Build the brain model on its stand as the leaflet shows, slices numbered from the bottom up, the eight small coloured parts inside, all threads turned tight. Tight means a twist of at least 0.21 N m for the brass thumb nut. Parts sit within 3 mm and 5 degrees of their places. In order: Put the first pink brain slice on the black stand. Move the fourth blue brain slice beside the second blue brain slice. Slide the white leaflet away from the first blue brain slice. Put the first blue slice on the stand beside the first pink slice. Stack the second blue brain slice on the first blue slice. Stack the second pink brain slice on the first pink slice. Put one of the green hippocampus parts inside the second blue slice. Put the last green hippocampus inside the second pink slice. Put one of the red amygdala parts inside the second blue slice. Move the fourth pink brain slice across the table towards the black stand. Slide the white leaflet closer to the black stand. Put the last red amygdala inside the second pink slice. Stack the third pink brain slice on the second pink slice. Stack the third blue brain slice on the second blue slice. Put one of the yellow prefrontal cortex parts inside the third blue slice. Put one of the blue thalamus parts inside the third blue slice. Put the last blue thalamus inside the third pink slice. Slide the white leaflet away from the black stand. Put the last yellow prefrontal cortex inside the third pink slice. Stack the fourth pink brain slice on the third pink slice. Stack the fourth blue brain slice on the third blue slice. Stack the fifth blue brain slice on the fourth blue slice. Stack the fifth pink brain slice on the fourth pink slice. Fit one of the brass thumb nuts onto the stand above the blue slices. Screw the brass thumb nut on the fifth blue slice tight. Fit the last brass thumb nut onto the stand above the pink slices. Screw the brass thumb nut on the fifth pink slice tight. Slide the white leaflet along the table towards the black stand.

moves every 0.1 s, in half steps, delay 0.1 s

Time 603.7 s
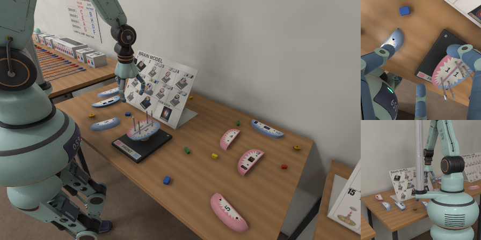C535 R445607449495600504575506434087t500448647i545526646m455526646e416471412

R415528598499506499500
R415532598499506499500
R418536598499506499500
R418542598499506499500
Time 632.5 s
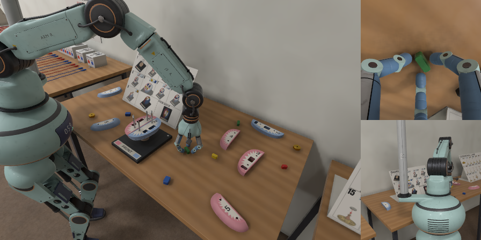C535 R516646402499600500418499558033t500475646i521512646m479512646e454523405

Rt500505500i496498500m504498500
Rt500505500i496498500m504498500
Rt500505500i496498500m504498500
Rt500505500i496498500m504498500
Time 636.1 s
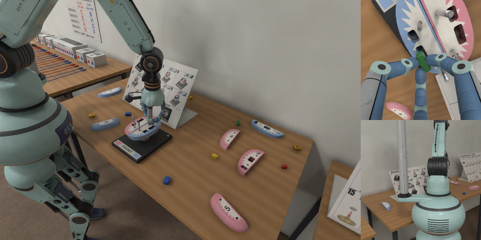C535 R479622414496600502515499599012t500488645i516508646m489506645e431488411

R500522500
R500512500
R500508500
R499508499
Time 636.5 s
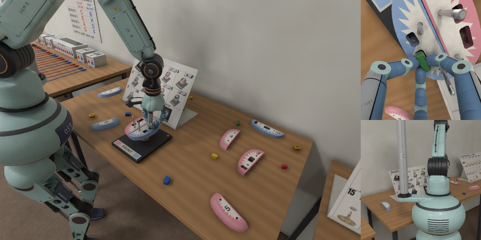C535 R479625414496600502515499599012t500488645i516508646m489506645e433490411

R500506500
R500502500
hold
hold
Rt500501500i494497498m502501500
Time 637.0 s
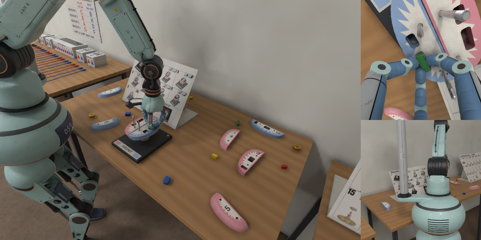C535 R479626414496600502515499599012t500488645i516508646m489506645e434490411

Rt500499500i500499500m501500500
Rt500498500i502501500m498501500
R500496500t500496500i504502500m496503500
R500480500t500492501i504503500m494505501
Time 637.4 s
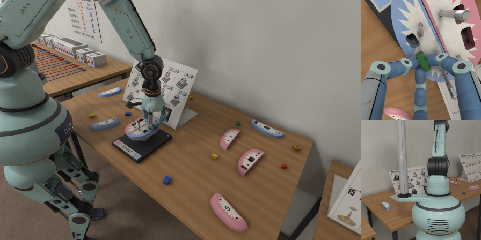C535 R479626414496600502515499599015t500486645i518509647m488506645e433490411

R500460500t500492501i504503500m494505501
R499438501i500501500
R500424500m497502501
R500424500
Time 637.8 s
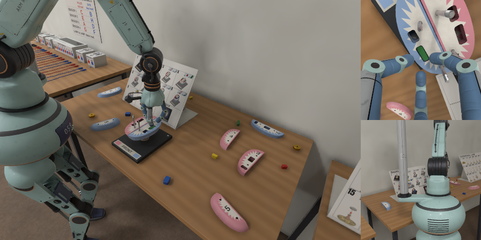C535 R479618414496600502515499599028t500478646i521512647m482511646e429486411

R500436500t500499501
R500464500
hold
hold
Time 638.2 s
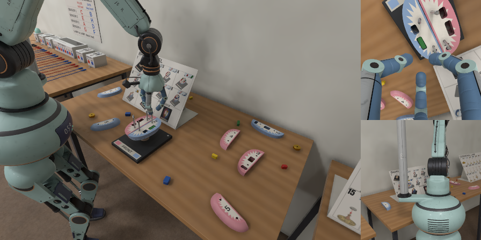C535 R479604414496600502515499599029t500477647i520511647m481511646e421479411

hold
hold
R492480506t500498500i502501500m498501500
R482460514
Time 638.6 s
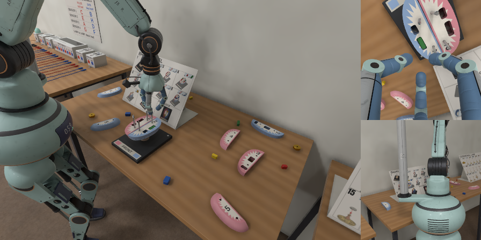C535 R479604414496600502515499599029t500477647i520511647m481511646e421479411

R464442532500494500500m498501500
R449436548500488500500
R447430571500482500500
R455430589500476500500
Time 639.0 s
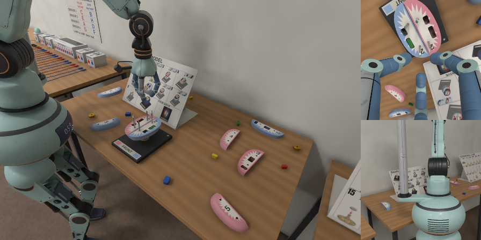C535 R471591422497600501509499600033t500475647i522512647m479512647e410472413

R477434600501470501500
R501442603501466501500
R530452605503462500500
R548460605503462500500
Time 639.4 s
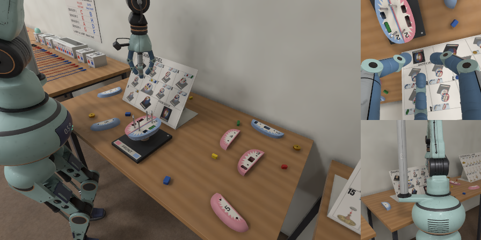C535 R467578443497600500486499599034t500475647i522512647m479513647e400468418

R562470601501464501500
R571478598501464499500
R578486596501462499500
R579494592501464499500
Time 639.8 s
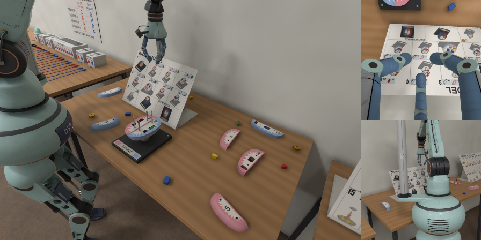C535 R481571465497600500459499591034t500475647i522512647m479513647e409474427

R580504593501464499500
R576512598503464497500
R569524600503464497500
R556536599501464499500
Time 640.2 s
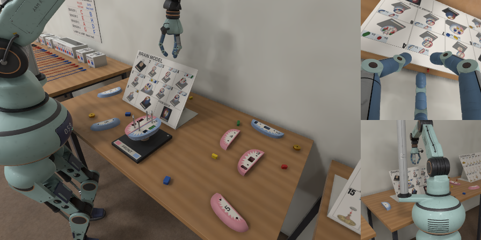C535 R499573488498600500433499575034t500475647i522512647m478513647e428494444

R541552601501464499500
R524566599503466497500
R500582594503470497500
R482594583501474499500
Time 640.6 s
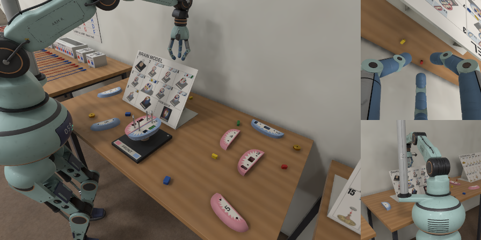C535 R504587510498600499417499555034t500475647i522512647m478513647e436517458

R469604571501480499500
R461612559501484499500
R459616546501488499500
R462616533501494499500
